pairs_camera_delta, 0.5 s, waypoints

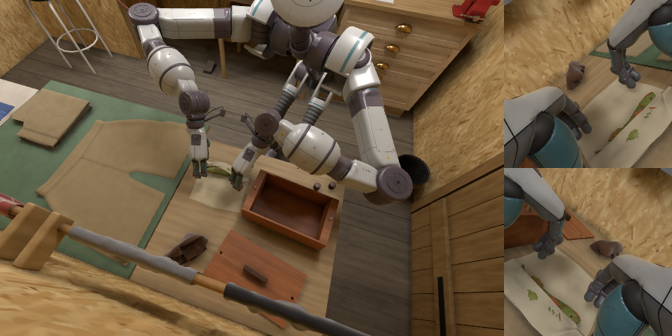R -192 -12 961, -2 54 84, -5 84 -54, 61, tips 21 17 153, 30 98 155, 6 98 155. L -36 34 942, -5 52 85, 54 -70 46, 60, tips 22 -18 153, 29 -98 155, 6 -98 155. Camera 1690, 2 -48 -88

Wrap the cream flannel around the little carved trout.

R: position x=-6 y=+11 z=+15 rotation rx=-3.3 ry=-0.5 rz=+0.1 thumb thumb_x=+0 thumb_y=+1 thumb_z=+0 index index_x=+0 index_y=+0 index_z=+0 middle middle_x=+0 middle_y=+0 middle_z=+0 | L: position x=+4 y=+12 z=+14 rotation rx=-2.6 ry=-1.6 rz=+0.8 thumb thumb_x=+0 thumb_y=+0 thumb_z=+0 index index_x=+0 index_y=+0 index_z=+0 middle middle_x=+0 middle_y=+0 middle_z=+0
